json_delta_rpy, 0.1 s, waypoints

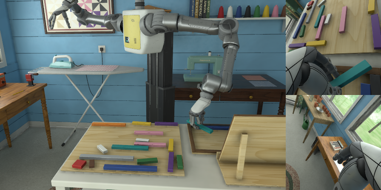R 496 -329 548, 0 0 -100, 100 0 0, 104, tips 9 -10 133, 25 112 135, 7 113 135, -11 113 131. L 92 623 65, -26 1 -96, -96 2 26, 18, tips 16 -33 135, 26 -68 136, 7 -68 135, -11 -45 65. Base. Camera 948 1423 604, -51 -80 -31, -84 54 -2

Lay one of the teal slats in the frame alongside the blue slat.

{"right": {"position": {"x": 0.1, "y": 0.0, "z": -0.3}, "rotation": {"roll": 0.0, "pitch": -0.1, "yaw": 0.0}}, "left": {"position": {"x": -27.4, "y": 11.3, "z": -0.2}, "rotation": {"roll": 0.1, "pitch": 2.0, "yaw": 14.1}, "grip": 0.04, "thumb": {"thumb_x": 1.0, "thumb_y": -6.2, "thumb_z": -1.1}, "index": {"index_x": -0.4, "index_y": 2.4, "index_z": -0.5}, "middle": {"middle_x": -0.6, "middle_y": 2.5, "middle_z": -1.4}, "ring": {"ring_x": 0.0, "ring_y": 0.5, "ring_z": 0.4}}, "base": {"forward": 0.0, "left": -0.2, "turn_left": 0.0}}
